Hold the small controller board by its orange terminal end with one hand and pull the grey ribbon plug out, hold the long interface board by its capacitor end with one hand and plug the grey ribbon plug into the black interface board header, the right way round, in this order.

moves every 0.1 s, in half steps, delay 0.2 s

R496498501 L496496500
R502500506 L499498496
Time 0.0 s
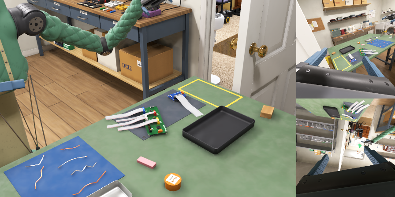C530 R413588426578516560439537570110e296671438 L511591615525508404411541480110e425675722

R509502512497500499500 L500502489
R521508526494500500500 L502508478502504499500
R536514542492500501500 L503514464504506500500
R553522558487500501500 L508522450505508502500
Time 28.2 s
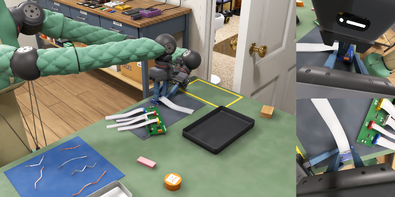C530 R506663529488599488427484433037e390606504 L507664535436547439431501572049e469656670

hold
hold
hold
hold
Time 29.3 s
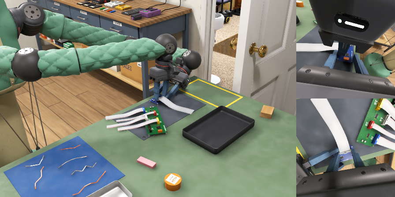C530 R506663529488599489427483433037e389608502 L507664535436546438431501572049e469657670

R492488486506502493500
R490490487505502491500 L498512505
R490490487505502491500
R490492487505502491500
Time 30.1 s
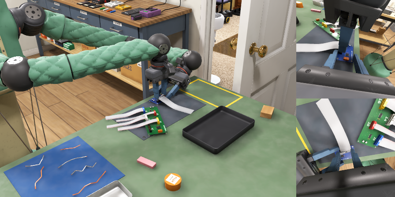C530 R506660529501600500426501432032e384610490 L507664535435546439432501573049e469657670

hold
L500512504
hold
hold
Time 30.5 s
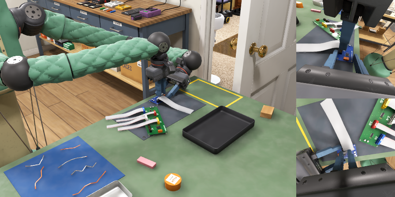C530 R507659530503600501426503432012e384609490 L507664535435545439432501573049e470657670

R483524479495502509500
R483526479
hold
L500512504
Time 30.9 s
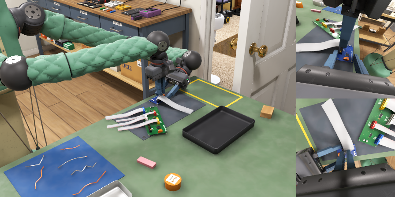C530 R507658530504600502426504432008e384609490 L507664535435546439432501573049e470657669

hold
hold
hold
hold
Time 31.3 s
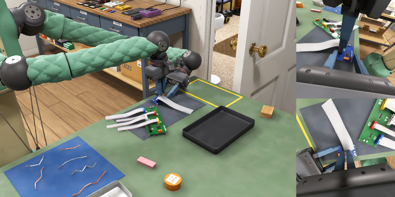C530 R507658530503600502426504432008e384609490 L507664535435546439432501573049e470657669

L500512504
hold
hold
hold
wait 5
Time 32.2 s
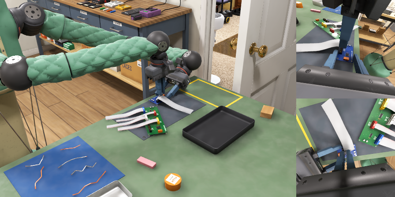C530 R507658530503600502426504432008e384609490 L507664535435545439432501573049e470657669

hold
hold
hold
hold
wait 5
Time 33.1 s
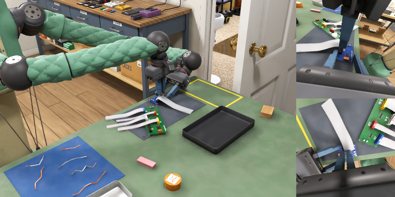C530 R507658530503600502427503432007e384609490 L507665535435545439432501573049e470657669

hold
R483524479
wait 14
L502512506
hold
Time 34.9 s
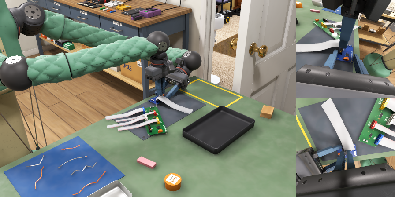C530 R507658530503600502426503432007e384609490 L507665534435545439432501574049e470658669

hold
hold
hold
hold
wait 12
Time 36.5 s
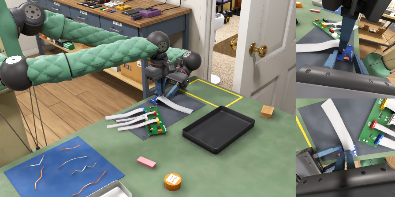C530 R507658530503600502426503432007e384609490 L507665534435545439432501574049e470658669

hold
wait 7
R484514481494502507506
R484508481494502507510
R486510482494502507507
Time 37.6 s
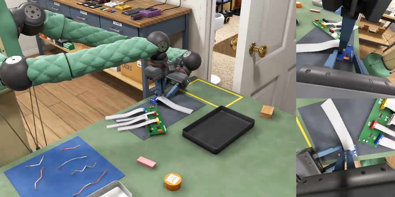C530 R507658530503600502426503432007e384609490 L507665534435545439432501574049e469658669

R490512487
hold
R491510488496502506509 L502512506
hold
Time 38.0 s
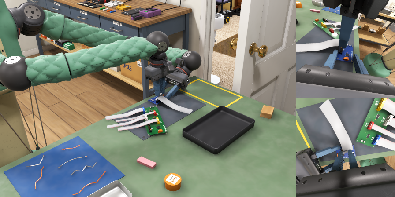C530 R506658528502600501426502433017e384609490 L507665534435545439432501574049e469658669

R492508490 L501512504
hold
R493502494498500501510
hold
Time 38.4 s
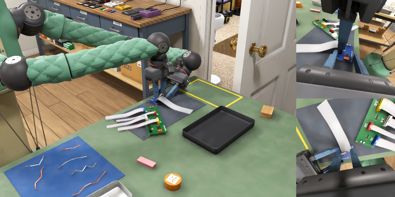C530 R505659528500600500426500433028e384609490 L507665534435545439432501573049e469657669

R496498500498500501508
L499512503
hold
hold
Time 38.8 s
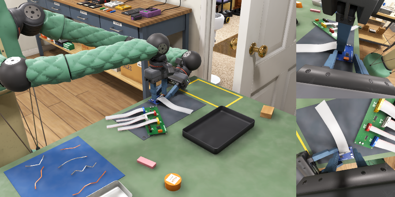C530 R505659527500600499426499433046e384609490 L507665534435546439432501573049e469657670

hold
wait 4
R498498501
hold
hold
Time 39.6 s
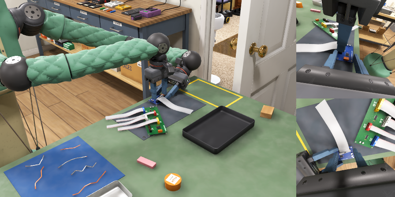C530 R505659527500600499426499433046e384609490 L507665534435546439432501573049e469657670

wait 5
R496500501505498496500
R495502504512498491500
R494502502517496484500
R495504504520496481500
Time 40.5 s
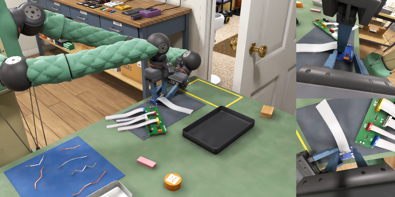C530 R505660527502600501426502432046e382610487 L507665534435546439432501573049e469657670

R496504501517496483500
R497506503511498489500
hold
R499498503
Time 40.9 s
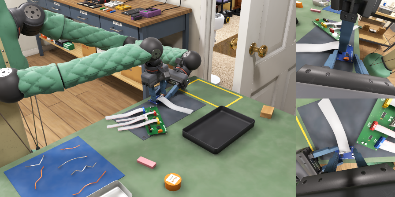C530 R505661528512598513429518432046e378615480 L507665534435546439432501573049e469657670

R498496501 L499512503
R497498499500500500460
R497498499500500500460
R498498501500500500460
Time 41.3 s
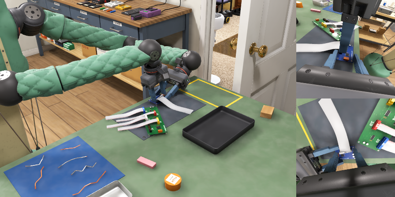C530 R505661528514598515429520432046e377617479 L507665534435546439432501573049e469657670

R497498499500500500462
hold
L498512501
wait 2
R497494499
R497488499498500501500
R498484501491502504500
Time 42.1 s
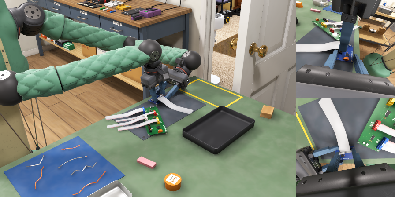C530 R505661528514598515430520432038e377617479 L507665534435546439432501573049e469657670

R499482503481502507500
R497482503478502509500 L499512503
R497482503478502509500
R497484499481504506500
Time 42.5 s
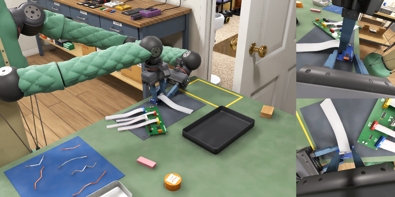C530 R505659528510599506428512431038e380611483 L507665534435546439432501573049e469657670

R498488501486502503500 L498512501
hold
hold
hold
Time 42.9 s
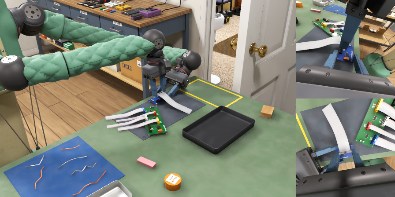C530 R505656528506600494427501432038e383606487 L507665534435546439432501573049e469657670

hold
R494488496 L499504503502500499500
R492476490500502500500 L500496504
R487456479501514502500 L500490506502500499500
R482438471503530501500e499486498 L504484505
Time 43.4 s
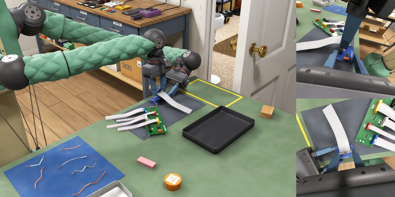C530 R505655528506600494427501432038e382605486 L507665534435545439432501573049e469657670

R475428458504548500500 L513474506500504500500
R467432451504562500500 L529472508500510500500
R464438441503570501500 L548482511500518500500
R463446439503570501500 L556496512500522500500
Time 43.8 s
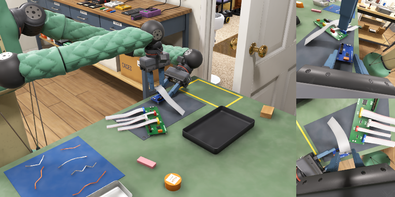C530 R502645522504600495414501449038e380602482 L509662536435546440432500574049e470656669

R461454434503570503500 L553506513500520500500
R457458429503570503500 L541512512500514500500
R451462425501572502500 L523516508499508498500
R449466421501572502500 L508512503
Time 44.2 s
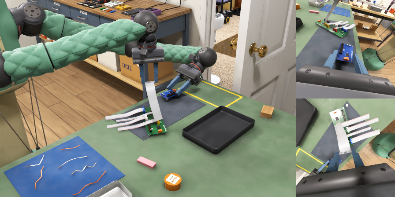C530 R494633507500600496400501505038e372596470 L522662539426545450444500583049e474654655

R452472422501570502500e471480466 L499506503
R455480425500570504500e474478474 L498500501500500500513
R458486426499572503500
R466500436499570503500
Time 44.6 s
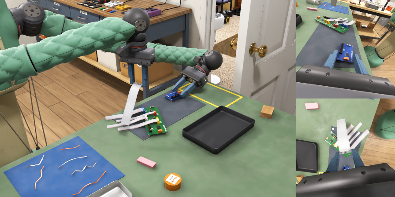C530 R485627492498600497413499549038e365593462 L524664539425546452446501584049e474654654

R478510444497570503500
R489526457497568503500
R510548481497558503500 L496488500
R529568502497548503500 L492476497
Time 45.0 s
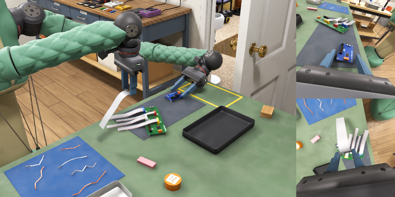C530 R478628477493600498455499589038e358593454 L524664539425546452446501584062e474654654

R543578517496526501500 L480460488502496499500
R550578519 L466452479504490499505e504490500
R549570515499500498500 L451454468507472495500e497492536
R542556509 L443462460510454492512
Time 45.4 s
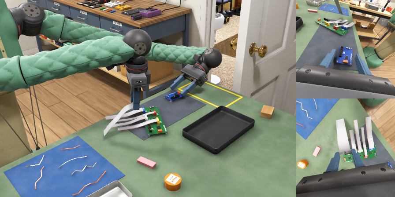C530 R484641477491600499482499598038e363598460 L523660538426546451445500584062e475653654

R528536506499500498500 L441474461510442492500
R517522504 L444482462506438493519
L448490462503438497500
R500502500 L451496464501438497518
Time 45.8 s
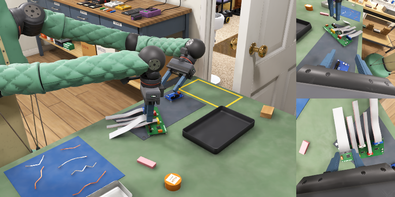C530 R494654479491600499483500599038e372604470 L510653529449554433420499560062e472649673

L452502465499436498500
L453504469497440499500
L468502480496460500500
L484500491496482500500
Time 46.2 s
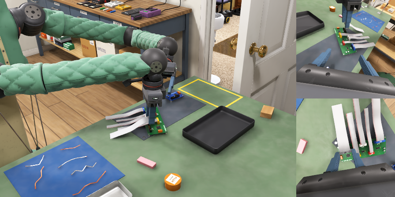C530 R495655479491600499483500598038e372604470 L502653522480555419403500524087e469646683

L494500496498492501500
L492500497500494500503
R496496501 L492498497499494498500
L493498499497494499500
